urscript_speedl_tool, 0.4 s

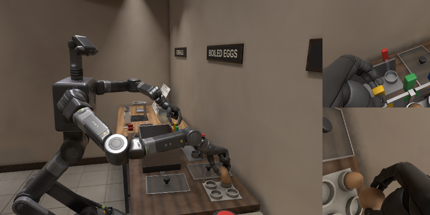R 257 518 905, 35 89 -30, 77 -9 63, 34, tips 15 22 124, 23 72 126, 6 69 125, -10 42 56, -22 42 51. L 71 420 1283, 6 89 -44, -99 0 -12, 15, tips 16 -32 125, 24 -63 125, 7 -61 126, -10 -43 56, -22 -42 51. Base. Camera 1368, -1 24 97, 100 2 0

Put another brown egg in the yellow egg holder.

speedl(in_tool([0.147, -0.016, -0.188, -0.23, 0.05, -0.44]), a=5) # right
rq_move(204) # right
set_thumb([0.000, 0.000, 0.000]) # right
set_index([0.000, 0.000, 0.000]) # right
set_middle([0.000, 0.000, 0.000]) # right
set_ring([0.000, 0.000, 0.000]) # right
set_little([0.000, 0.000, 0.000]) # right
speedl(in_tool([-0.056, 0.043, -0.145, 0.05, -0.29, 0.36]), a=5) # left
rq_move(161) # left
set_thumb([-0.003, 0.027, -0.002]) # left
set_index([0.000, -0.029, 0.000]) # left
set_middle([0.000, -0.034, -0.002]) # left
set_ring([0.000, 0.005, 0.020]) # left
set_little([-0.001, 0.004, 0.009]) # left
set_base([0.000, 0.000, 0.000])
